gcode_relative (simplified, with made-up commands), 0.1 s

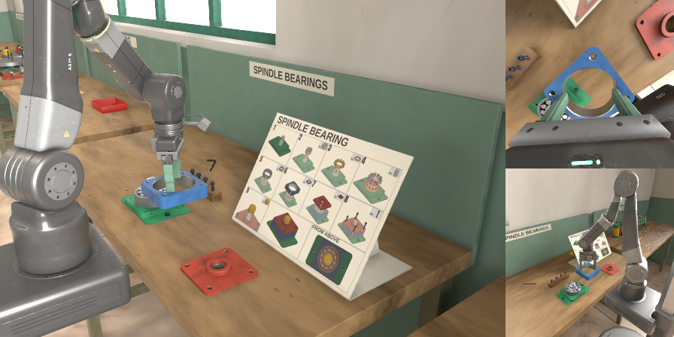R 367 73 126, 0 0 -100, -57 -82 0, 83. Base. Camera -71 -929 576, 52 77 -37, 83 -56 -2

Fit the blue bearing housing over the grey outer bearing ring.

G91 G1 X-0.4 Y22.1 Z3.9 A0.0 B0.0 C0.0 S110.0
